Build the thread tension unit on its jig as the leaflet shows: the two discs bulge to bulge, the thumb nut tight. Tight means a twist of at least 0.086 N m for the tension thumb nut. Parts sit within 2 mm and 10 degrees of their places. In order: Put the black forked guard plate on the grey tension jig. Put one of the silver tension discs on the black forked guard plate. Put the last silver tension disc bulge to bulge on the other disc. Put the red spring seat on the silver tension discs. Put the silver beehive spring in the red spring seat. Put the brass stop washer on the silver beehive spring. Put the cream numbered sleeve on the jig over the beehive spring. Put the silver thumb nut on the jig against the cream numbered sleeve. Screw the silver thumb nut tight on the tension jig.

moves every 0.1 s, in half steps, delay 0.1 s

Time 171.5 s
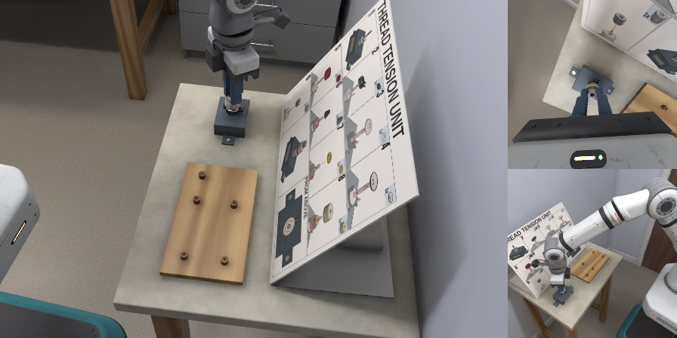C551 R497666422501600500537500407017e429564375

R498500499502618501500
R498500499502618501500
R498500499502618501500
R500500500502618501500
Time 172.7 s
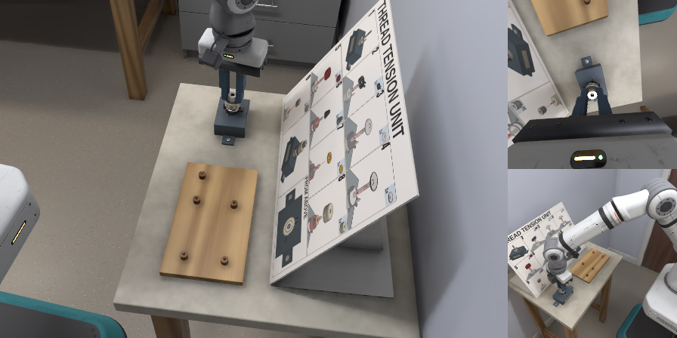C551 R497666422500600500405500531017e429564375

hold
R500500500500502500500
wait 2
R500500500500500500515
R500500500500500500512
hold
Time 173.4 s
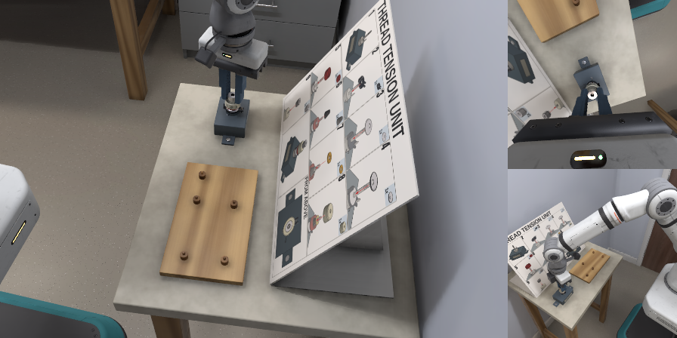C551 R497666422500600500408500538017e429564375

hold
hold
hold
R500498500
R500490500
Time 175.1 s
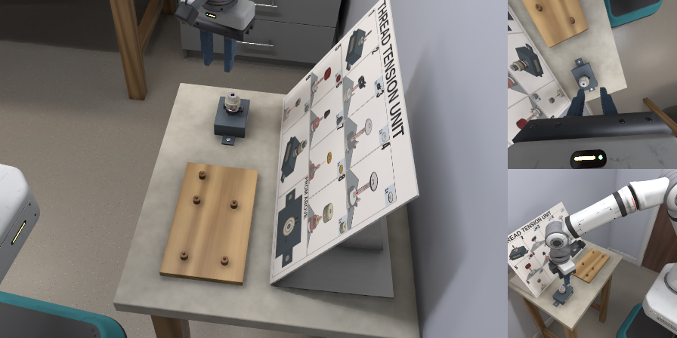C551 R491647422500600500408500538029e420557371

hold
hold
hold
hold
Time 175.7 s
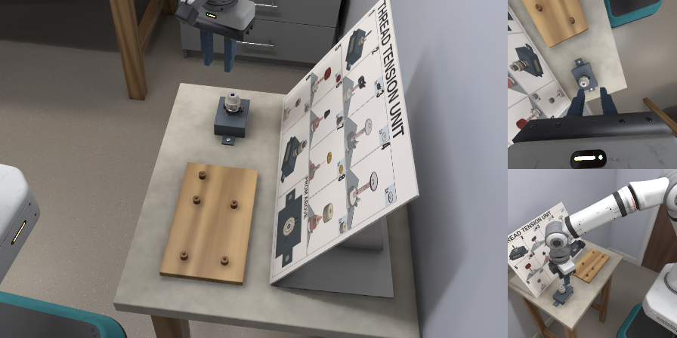C551 R491647422500600500408500539029e420557371

done
